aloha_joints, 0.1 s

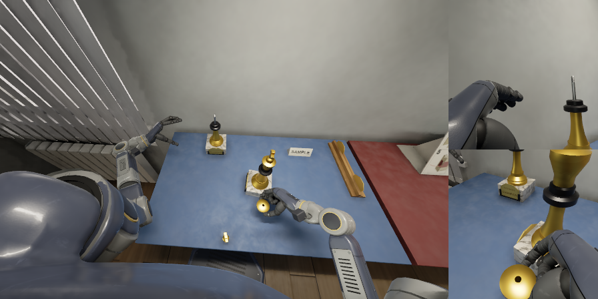R joints -53 -29 45 118 58 -65 -5, 310 -83 875, -24 51 -82, 91 41 -1, 29, tips 15 16 124, 15 74 125, 7 45 63, -10 42 56, -22 41 51. L joints 60 29 -19 54 104 -83 -66, 521 369 943, 47 -76 -45, -70 -1 -71, 96, tips 15 12 123, 21 -106 124, 4 -106 125, -13 -107 122, -28 -104 102. Torso joints 622. Base. Head 16 53. Camera 103 20 1475, 57 16 -80, 27 -96 0
[1.052, 0.504, -0.323, 0.945, 1.817, -1.451, -1.155, 1.00, 0.015, 0.012, 0.123, 0.021, -0.106, 0.124, 0.004, -0.106, 0.125, -0.013, -0.107, 0.122, -0.028, -0.104, 0.102, -0.928, -0.501, 0.788, 2.057, 1.010, -1.127, -0.090, 0.30, 0.015, 0.016, 0.124, 0.015, 0.074, 0.125, 0.007, 0.045, 0.063, -0.010, 0.042, 0.056, -0.022, 0.041, 0.051, 0.622, 0.000, 0.000, 0.000, 0.271, 0.934]

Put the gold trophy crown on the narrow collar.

[1.051, 0.505, -0.323, 0.943, 1.817, -1.450, -1.156, 1.00, 0.015, 0.012, 0.123, 0.021, -0.106, 0.124, 0.004, -0.106, 0.125, -0.013, -0.107, 0.122, -0.028, -0.104, 0.102, -0.910, -0.430, 0.601, 2.163, 0.706, -1.068, 0.242, 0.14, 0.016, 0.034, 0.122, 0.016, 0.057, 0.122, 0.007, 0.045, 0.063, -0.011, 0.043, 0.056, -0.021, 0.041, 0.052, 0.622, 0.000, 0.000, 0.000, 0.271, 0.933]
